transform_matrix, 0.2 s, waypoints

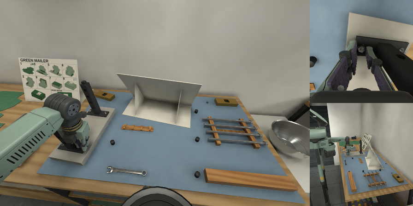R 504 339 69, 2 18 -98, -4 98 18, 17. Base. Camera 240 3 558, 75 3 -66, 3 -100 0
matrix: -0.999 -0.042 0.022 0.504 -0.037 0.983 0.182 0.339 -0.029 0.181 -0.983 0.069; gripper: 0.017
base: 0.000 0.000 0.000

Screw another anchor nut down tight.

matrix: -0.999 -0.041 0.022 0.504 -0.037 0.983 0.182 0.339 -0.029 0.181 -0.983 0.069; gripper: 0.012
